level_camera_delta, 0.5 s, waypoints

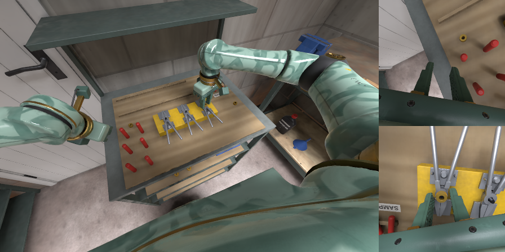R 70 408 392, 1 100 1, -73 1 -69, 29. L -295 362 227, -21 87 45, 93 32 -19, 30. Base. Camera 483, 0 83 56, 100 0 0

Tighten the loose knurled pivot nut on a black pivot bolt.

R500500502499502501482 L500500500
